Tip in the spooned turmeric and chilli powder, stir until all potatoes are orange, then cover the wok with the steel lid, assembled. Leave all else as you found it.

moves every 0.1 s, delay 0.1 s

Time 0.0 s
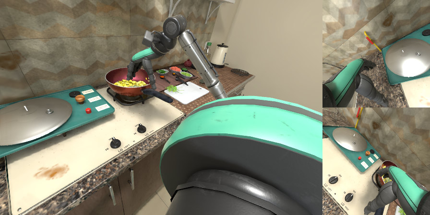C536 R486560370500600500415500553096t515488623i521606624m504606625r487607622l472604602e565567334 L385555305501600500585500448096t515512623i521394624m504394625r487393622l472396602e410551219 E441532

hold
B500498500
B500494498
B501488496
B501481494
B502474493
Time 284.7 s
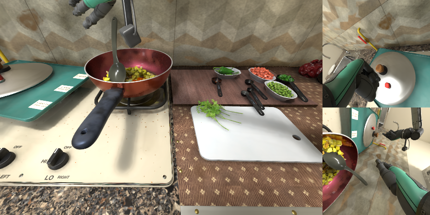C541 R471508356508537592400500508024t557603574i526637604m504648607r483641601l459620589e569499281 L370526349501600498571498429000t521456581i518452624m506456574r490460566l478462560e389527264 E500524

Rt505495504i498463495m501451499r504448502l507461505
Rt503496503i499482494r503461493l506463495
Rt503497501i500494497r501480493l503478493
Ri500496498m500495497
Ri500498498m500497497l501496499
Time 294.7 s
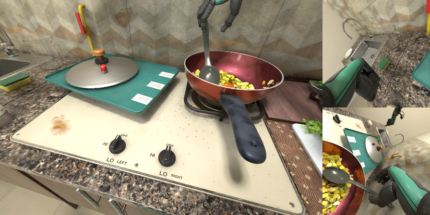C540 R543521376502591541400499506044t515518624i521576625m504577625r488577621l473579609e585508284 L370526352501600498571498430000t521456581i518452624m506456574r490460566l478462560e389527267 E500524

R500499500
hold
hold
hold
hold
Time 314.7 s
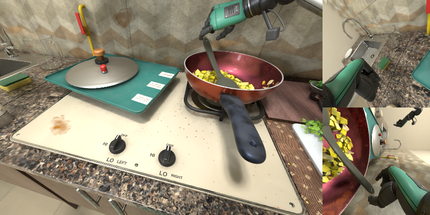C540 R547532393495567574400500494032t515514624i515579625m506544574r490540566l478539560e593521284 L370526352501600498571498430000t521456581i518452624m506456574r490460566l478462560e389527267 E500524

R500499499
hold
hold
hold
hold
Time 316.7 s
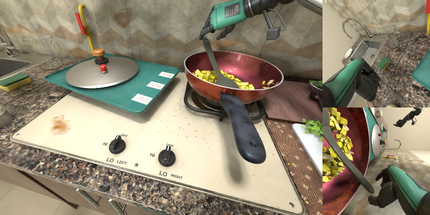C540 R547532393495567574400500494032t515514624i515579625m506544574r490540566l478539560e593521284 L370526352501600498571498430000t521456581i518452624m506456574r490460566l478462560e389527267 E500524

hold
hold
R500504502t500502500i500499500
R500508503t500505500i500495500e499500501
R500511504t500505500
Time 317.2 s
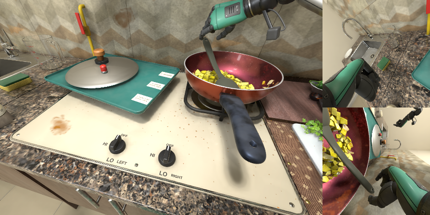C540 R548532393495567574400500494032t515514624i515579625m506544574r490540566l478539560e593521284 L370526352501600498571498430000t521456581i518452624m506456574r490460566l478462560e389527267 E500524

R501510505t500501500i500499500
R500510505t500509499i501492499m500500499r500500499l501500499
R500508504t500501500i500499500m500499500r499500500l501500500
R500505502t500507499i500494499m500500499r500500499l500500499
Rt499498501i499502501m500500501r500500501l500500501
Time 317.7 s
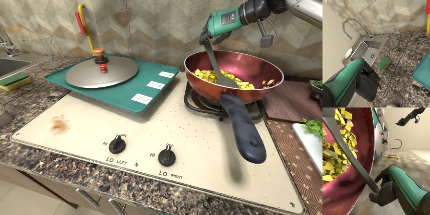C541 R548538395495567574400500494020t515522624i516571625m506544574r490540566l479539560e592522285 L370526352501600498571498430000t521456581i518452624m506456574r490460566l478462560e389527267 E500524

Rl501500500
Rt500497500l501500500
hold
hold
hold
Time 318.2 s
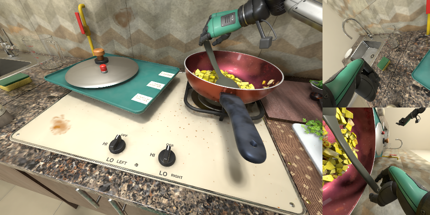C540 R547538395495567574400500494023t515521624i515573626m506543575r490540566l479539560e591522285 L370526352501600498571498430000t521456581i518452624m506456574r490460566l478462560e389527267 E500524

hold
hold
Rt500503500i500496499
Rt500505500i500494499
Ri500495500
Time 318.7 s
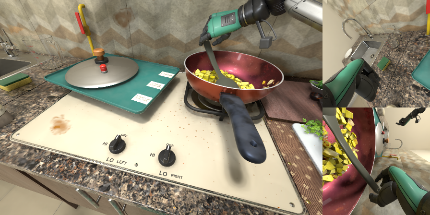C540 R547538395495567574400500494022t515521624i515572625m506543575r490540566l479539560e591522285 L370526352501600498571498430000t521456581i518452624m506456574r490460566l478462560e389527267 E500524

Rt500504500i500496500
Rt500503500i500496500
Rt500503500i500495500
Rt500504500
Rt500501500i500499500m500500499
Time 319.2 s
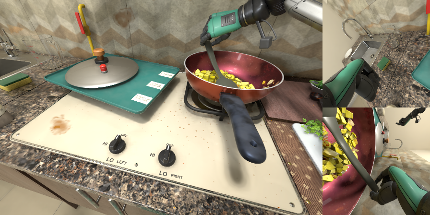C540 R547538395495567574400500494013t515527624i515566625m506543575r490540566l479539560e591522285 L370526352501600498571498430000t521456581i518452624m506456574r490460566l478462560e389527267 E500524

Rt500505499i501496499m500500497r500500498l500500498
Rr500500497l500500497
Rt500507499i501493499m500500497r500500497
Rm500500497r500500497l500500497
Rm500500497r500500497
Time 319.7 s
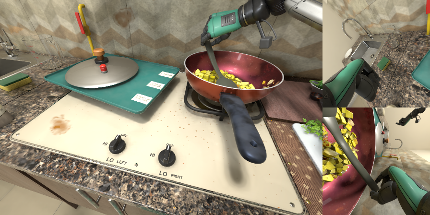C541 R547538395495567574400500494011t515528624i515564626m507544572r490540564l479539557e591522285 L370526352501600498571498430000t521456581i518452624m506456574r490460566l478462560e389527267 E500524

Rm500500497l500501498
Rm500500497r500501498
hold
hold
R500493496r500501499l500501499
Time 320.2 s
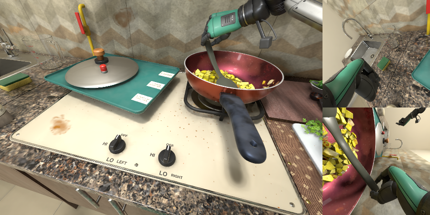C540 R547538395495567574400500494011t515528625i515564626m507544567r490541560l478540554e591522285 L370526352501600498571498430000t521456581i518452624m506456574r490460566l478462560e389527267 E500524

R501485492501500500500
R501478489
R501475487502499500500
R500474486
R501474486501500500500
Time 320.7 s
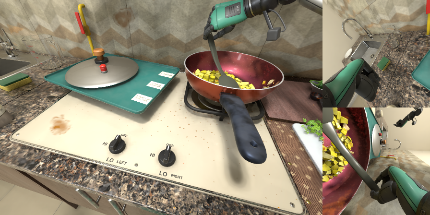C541 R548530392495566575400500493010t514529625i515563626m507544567r490541559l478541554e594520283 L370526352501600498571498430000t521456581i518452624m506456574r490460566l478462560e389527266 E500524

R501474486501500500500t502505498e507487492
R501474486502500500500
R501474486
R501475486501500500500
R501474487501499500500
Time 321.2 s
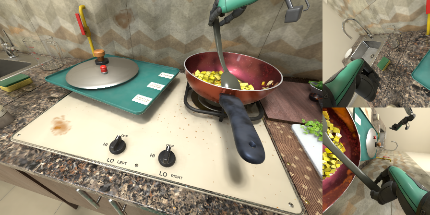C540 R548518385495564577400500493010t515529624i516563626m507544567r490541559l478541554e598515279 L370527352501600498571498430000t521456581i518452624m506456574r490460566l478462560e389527267 E500524

R501474487502499500500
R501475486
R501475485501499500500
R501475484501498500500e504491491
R502476484502497500500e504490492
